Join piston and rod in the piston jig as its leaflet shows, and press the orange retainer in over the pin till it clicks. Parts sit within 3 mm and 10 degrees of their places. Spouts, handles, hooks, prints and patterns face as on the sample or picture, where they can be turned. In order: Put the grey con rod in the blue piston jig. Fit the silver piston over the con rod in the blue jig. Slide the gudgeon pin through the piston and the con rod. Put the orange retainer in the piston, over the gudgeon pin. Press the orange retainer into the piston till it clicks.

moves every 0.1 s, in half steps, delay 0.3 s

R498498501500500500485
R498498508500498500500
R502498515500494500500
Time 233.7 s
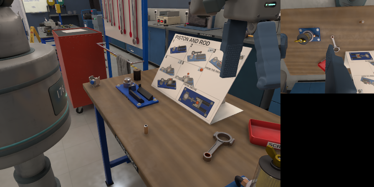C526 R546538339500600500484500599090e473415359

R508500533502486500500
R516502552501478502500
R524504568503470503500
R529506582503464503500
R529508588504460501500
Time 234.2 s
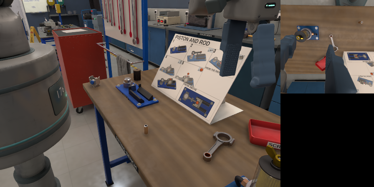C526 R548538343500600501477499597075e474416360

R529508590504458501500
R528512584506460501500
R526516577506466501500
R519522561506472501500
R513524545504476501500
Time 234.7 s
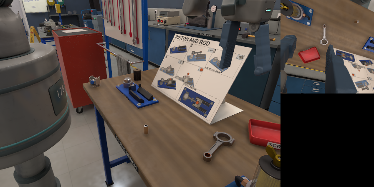C526 R556541366496600503444495583075e481422370

R507524529504482499500
R502518515502490499500
R499510506
hold
hold
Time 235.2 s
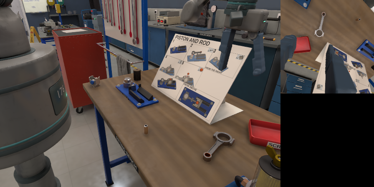C526 R560547376494600506429492570075e486428375

hold
hold
hold
R496496501
R494494500
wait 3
